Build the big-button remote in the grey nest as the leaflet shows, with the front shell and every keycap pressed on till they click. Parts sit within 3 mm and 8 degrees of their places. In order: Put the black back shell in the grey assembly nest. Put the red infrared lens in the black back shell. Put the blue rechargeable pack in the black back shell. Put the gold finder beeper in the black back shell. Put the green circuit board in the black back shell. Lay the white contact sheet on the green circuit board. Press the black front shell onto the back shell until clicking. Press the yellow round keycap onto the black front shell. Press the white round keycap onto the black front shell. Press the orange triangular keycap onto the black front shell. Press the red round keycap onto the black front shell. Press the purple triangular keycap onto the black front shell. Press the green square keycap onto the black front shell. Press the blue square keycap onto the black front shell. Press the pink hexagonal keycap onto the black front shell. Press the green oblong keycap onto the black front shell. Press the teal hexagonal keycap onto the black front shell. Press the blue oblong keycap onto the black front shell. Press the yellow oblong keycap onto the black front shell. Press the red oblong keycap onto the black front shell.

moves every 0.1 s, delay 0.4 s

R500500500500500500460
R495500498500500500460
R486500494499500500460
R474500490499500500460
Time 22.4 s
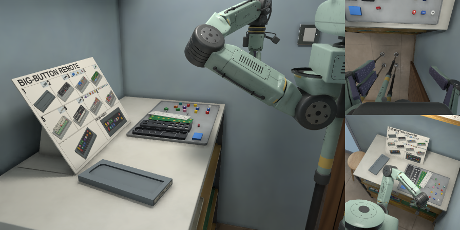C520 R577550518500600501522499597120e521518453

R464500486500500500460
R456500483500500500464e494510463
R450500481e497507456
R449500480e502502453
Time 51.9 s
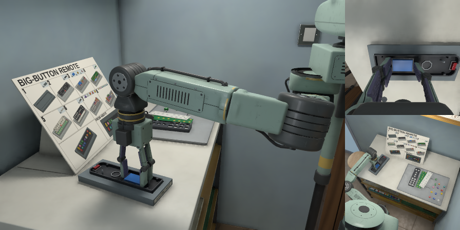C520 R474592401500600500410500544054e556542366

R508486552500517500500e485490513
R509496557500518500500e482496514
R510499559500518499500e479496517
R510500558500518499500
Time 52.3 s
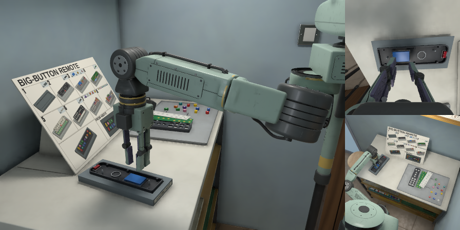C520 R475582406500600500415500552027e555538368

R510500558501518500500
R510500559501519500500e475500523
R510500559501519500500e474497527
R509500558500518500500e474497530
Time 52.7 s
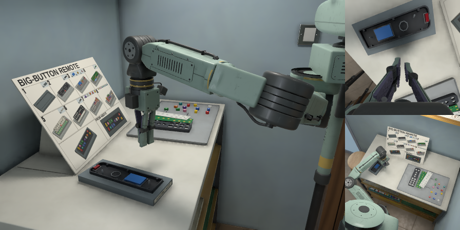C520 R478579425499600500428500570010e548534374

R509500558501518500500e474499532
R509500558501518500500e474499536
R510500557500517500500e475499538
R510500558500518500500e476500541
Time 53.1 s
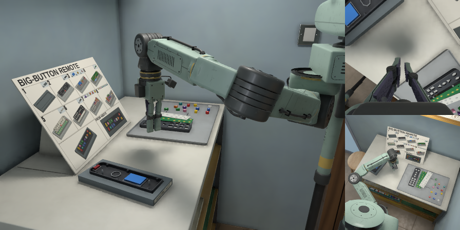C520 R482578449500600500449500586010e537534383

R510500559501518500500e478500543
R509500557501518500500e481500544
R509500557501518500500e483500547
R510500558501518500500e485501549
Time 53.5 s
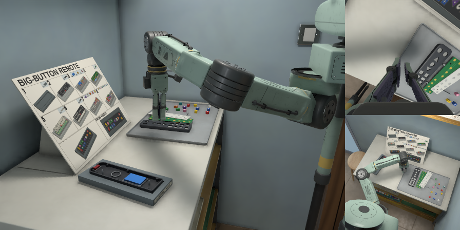C520 R486578473500600500472500596010e527533398

R510500558500518500500e488502551
R510501557500518501500e491503552
R510504557501518501500e494504551
R508513549501516501500e496508543
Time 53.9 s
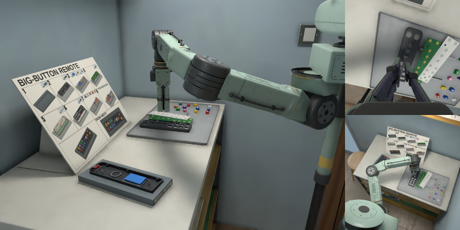C520 R490578500500600500501500600010e518533417

R506521538501514500500e497512532
R503525523501510500500e497513518
R501522508501506500500
R500513501
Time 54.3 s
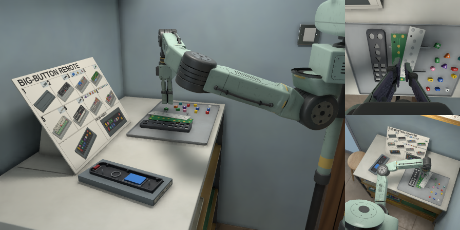C520 R493579522500600499524501597010e514534439

R499505499
hold
hold
R500505500
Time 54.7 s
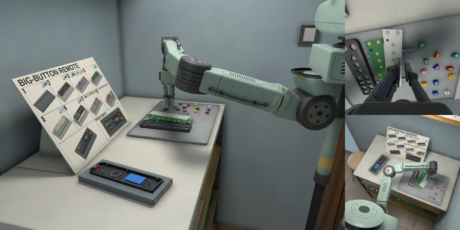C520 R496587535500600499540500592010e513539448

R500509500
R499511500
R499509500
R500508500
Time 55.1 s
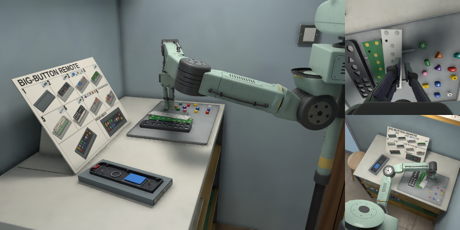C520 R495589535500600500542500591010e513539447

R500505500
R500503500
hold
R500501501
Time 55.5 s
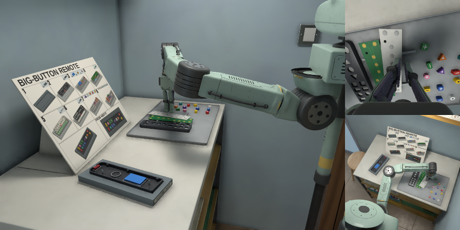C520 R495593535500600500542500591010e512542447

R501501503500499500500
R501501505500497500500
R502501508500496500500
R502501510500495500500
R503501512500494500500
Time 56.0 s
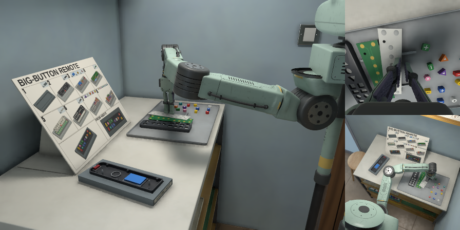C520 R495594535500600500542500591010e512542447

R502501512500494500500
R502501512500494500500e502497511
R502501510500494500500
R502501509500495500500
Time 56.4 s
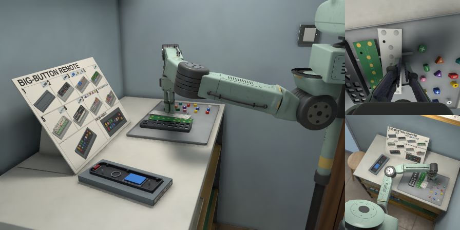C520 R496594538500600500537500593010e512542450

R502501507500496500500
R500501504
hold
R500500501
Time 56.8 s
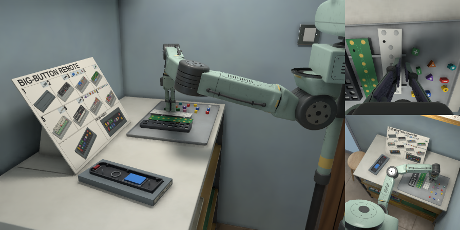C520 R497594543500600500529500596010e513541455

R501497500
R501494500
R500495500
hold
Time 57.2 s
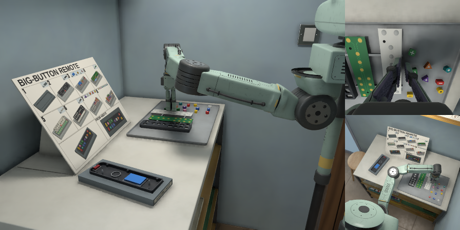C520 R497594545500600500525500597010e513542457

hold
hold
R500491500500500500540
R500482498500500500540
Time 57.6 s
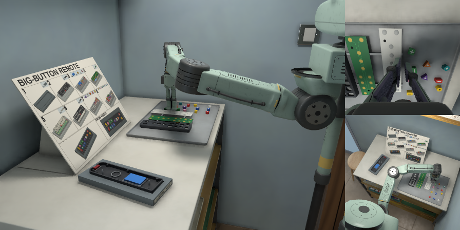C520 R497593545500600500525500597010e513541457

R499477486500500500540
R498478471500500500540e500486472
R497486457500500500534e499489457
R497495450e499496450
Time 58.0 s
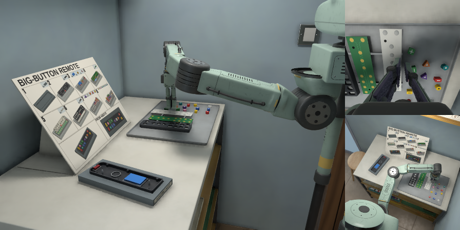C520 R497591545500600500525500597011e513541457

R497505451e500503451
R498512459e501507460
R499517474e501507474
R500518488
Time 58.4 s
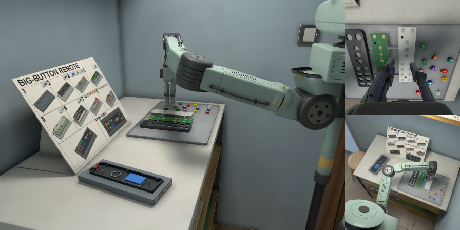C520 R497583532499600500525500597043e513536447

R500512498
hold
hold
hold
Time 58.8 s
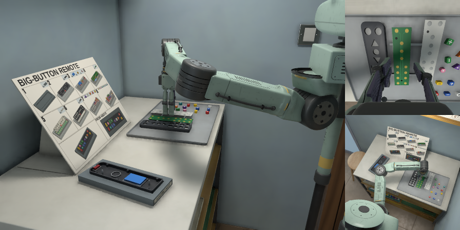C520 R496588517500600500525500597055e514538430

R500505500
R499510500
R499512500
R500510500
R501507500
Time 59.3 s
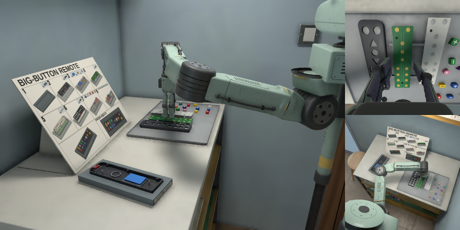C520 R496590517500600500525500597055e513539430

hold
R500501500
R500500500500500500486
hold
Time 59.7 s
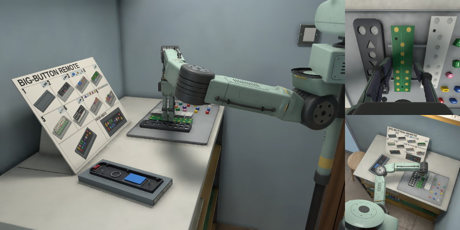C520 R496594517500600500525500597055e513541430

hold
hold
hold
hold
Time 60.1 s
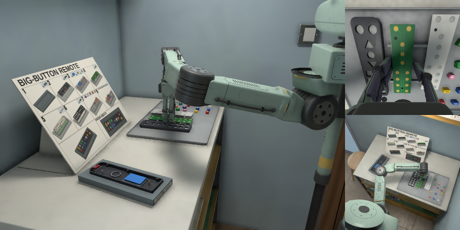C520 R496595517500600500525500597055e513542429

R500500500500500500490
hold
hold
hold
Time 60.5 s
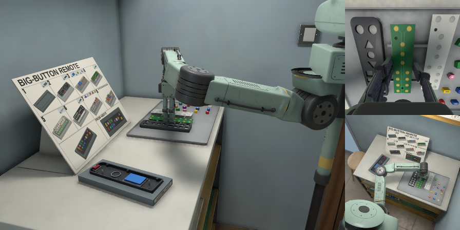C520 R496595517500600500525500597049e513542429

hold
R500492500
R503484500
R514478498
R528481497e504487494
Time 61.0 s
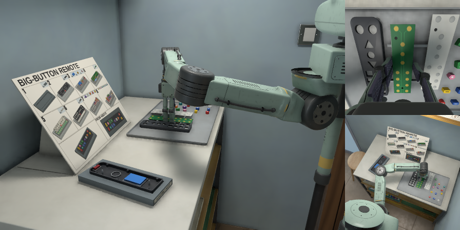C520 R496595517500600500525500597049e513542429

R541487496e505487491
R550494495e504490491
R552500495e503494493
R550504495e502496496
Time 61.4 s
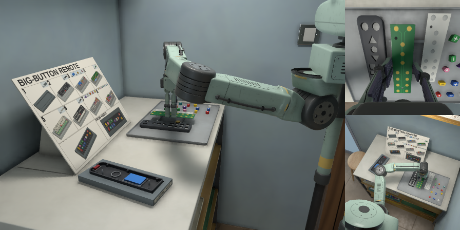C520 R499589517500600500525500597049e513539429

R542512496
R530518497
R516520498
R506517499
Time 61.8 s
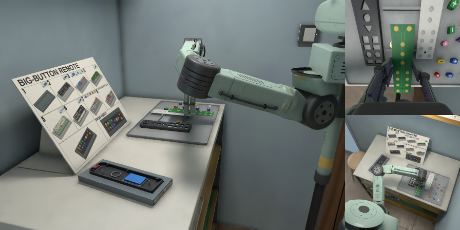C520 R520587515499600500525500597049e515535426

R501509500
hold
R500500500
hold
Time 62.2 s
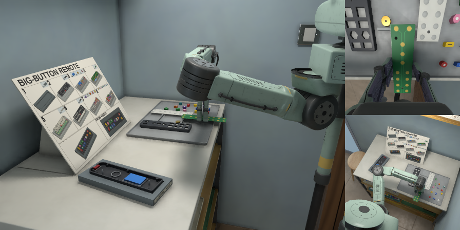C520 R530594514500600500525500597049e515536426

R500500500500500500510
R500500500500499500507
hold
hold
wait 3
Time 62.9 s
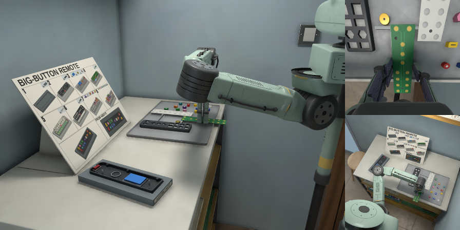C520 R530595514500600500525500597049e514538426

hold
hold
hold
R500491500500501500472
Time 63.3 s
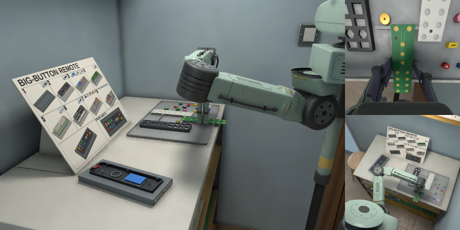C520 R530595514500600500525500597056e514538426

R498481500
R486473500e504487497
R472472499
R457481498
R449492498
R449504498e498507499
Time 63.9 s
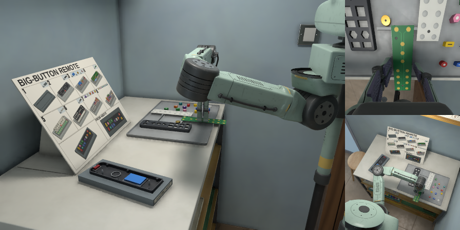C520 R530592514500600500525500597052e515536426

R456511499
R473517500
R488519500
R497513500
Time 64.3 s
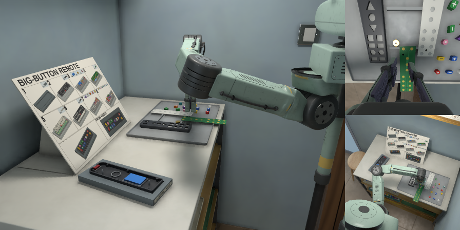C520 R514583513501600500525500597028e515535424

R500504500
hold
hold
R499504506
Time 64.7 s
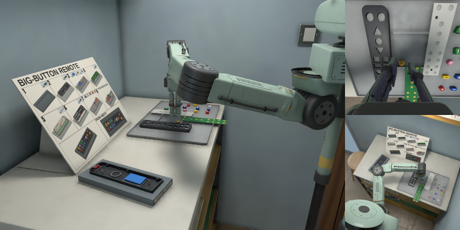C520 R502588513501600500525500597028e514539425

R499507512
R499509513
R499508508
R499506503
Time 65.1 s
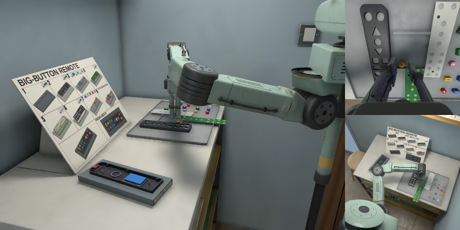C520 R502590513500600500525500597028e514539425

R500505501
hold
R500502500
R498501501
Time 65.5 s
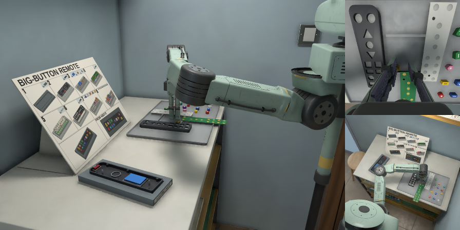C520 R501593517500600500525500597028e513541429

R497501502
R495501502e500498503
R494501503e500498503
R494501503e500499502
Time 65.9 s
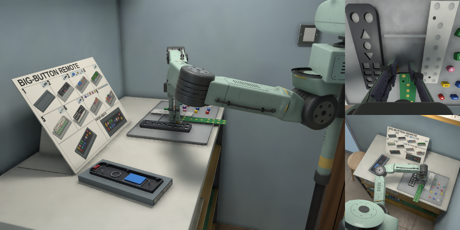C520 R501595517500600500525500597028e513542429

R494501503
R495501503
R495501503
hold
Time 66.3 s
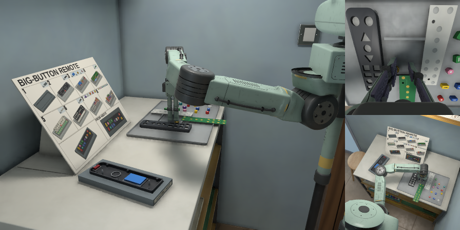C520 R500595518500600499525500597028e513541430

hold
R500498500
R500494499
R501491495
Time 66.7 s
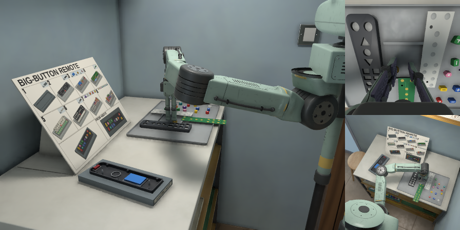C520 R498595519500600499525500597028e513541431

R503490490
R504493487
R504495487
hold
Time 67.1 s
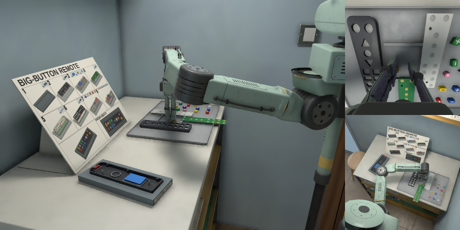C520 R497594519500600500525500597028e513541431

hold
R500501500
hold
hold
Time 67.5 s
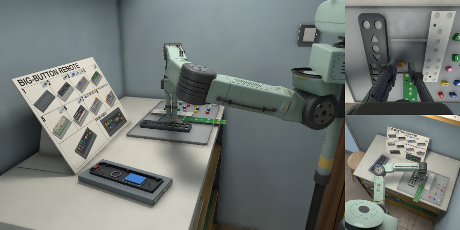C520 R498591515500600500525500597028e514540427

hold
R499505500
R499510500
R499511500
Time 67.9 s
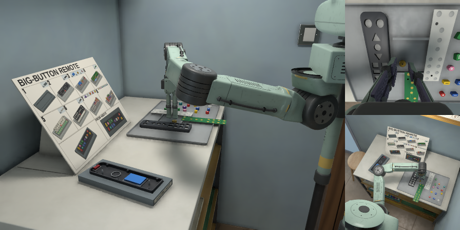C520 R499591514500600500525500597028e514540426

R500509500e500501498
R500506500
R500503500
hold
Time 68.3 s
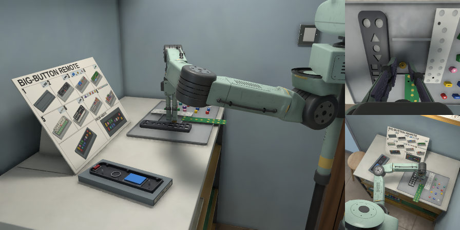C520 R498593514500600500525500597028e513541426

hold
R500500500500499500483
hold
hold
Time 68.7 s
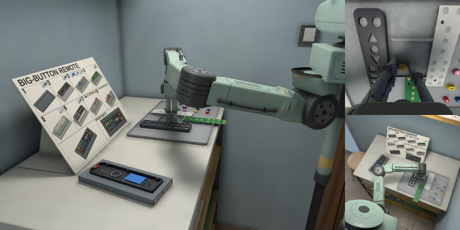C520 R498595514500600500525500597028e513542426

hold
hold
hold
R500500500500500500492
hold
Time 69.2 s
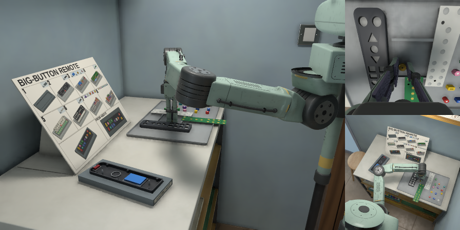C520 R498595514500600500525500597018e513542426

hold
hold
hold
hold
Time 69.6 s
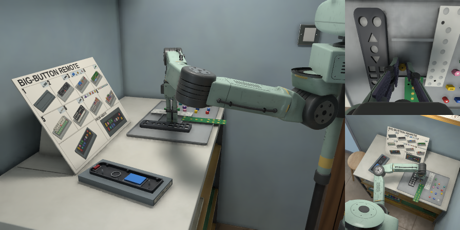C520 R498595514500600500525500597018e513542426

R500492500
R499482498501501500500
R497471492
R494467483500502500500
R488469470499502500500e509486478
R484478459499503500500e511490470
R481487452500503499500e512499463
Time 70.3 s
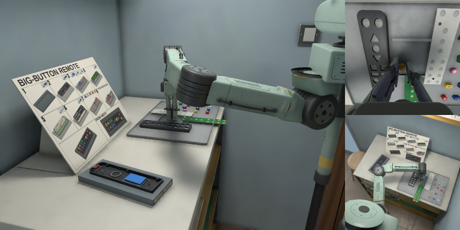C520 R498593514500600500525500597018e514540426

R481494449e513503462
R480498448500502500500e514505463
R481500449499503500500e514505467
R481500450499503500500e518497468
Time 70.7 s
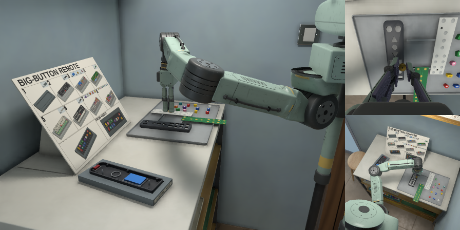C520 R494580503500600500528500596018e517536417

R481500450500502500500e521490470
R481499449500502500500e521494471
R480500449500503500500e517502475
R479500447499503500500e516505477
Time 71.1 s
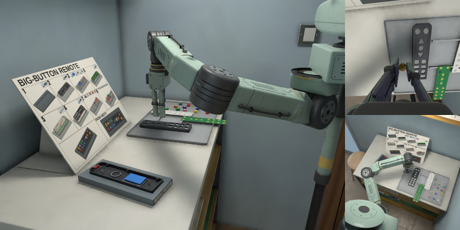C520 R486579481500600501532499595018e523538402

R481500449499502500500e514506480
R481500450500502500500e514504482
R480500449500503500500
R480501449
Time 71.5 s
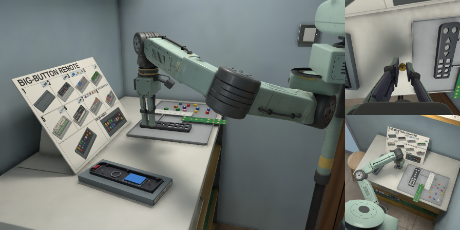C520 R478578460500600501535499594018e531536390

R480501449499502501500e512496489
R481501449499503501500e513489491
R481502450e510493493
R484511458500502501500e504505494
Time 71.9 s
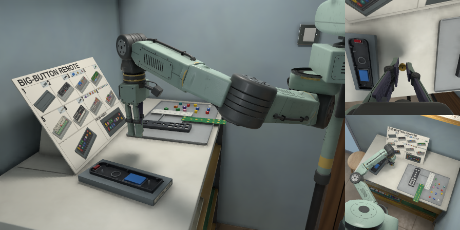C520 R470578439501600501538499592018e537538382

R487520466500502500500e503511494
R493523481
R497518493
R499512500
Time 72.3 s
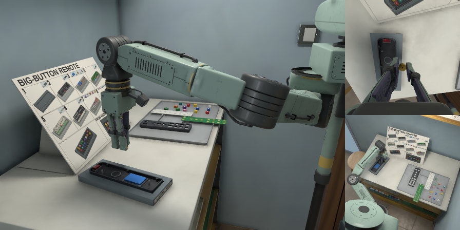C520 R463579418500600500542499591018e541537378

hold
hold
hold
R500503500
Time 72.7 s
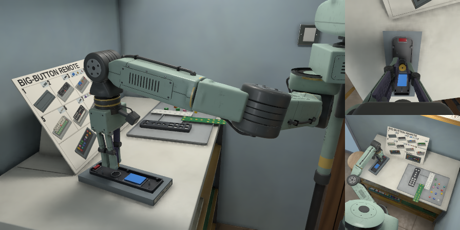C520 R459587409501600501543499590018e542541376

R500506499500501500500
R500507499
R500505500
R500504500
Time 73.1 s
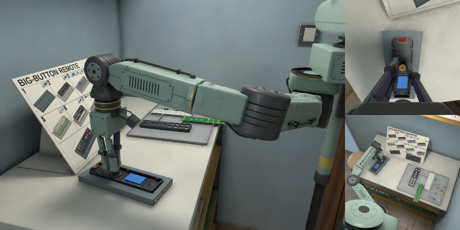C520 R459588409500600500543500590018e542542376

R500504500
R500503500
R500503500
R500502500
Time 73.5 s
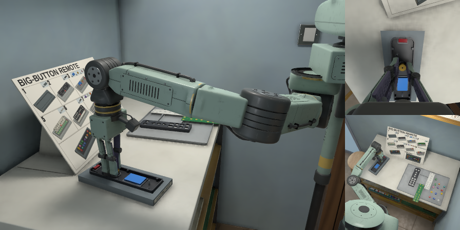C520 R459590409500600500544500590018e542543376

R500502500
hold
hold
hold
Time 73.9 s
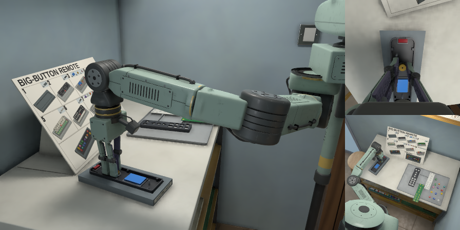C520 R459592409500600500544500590018e542544376

hold
R500500500500500500510
R500500500500500500506
hold
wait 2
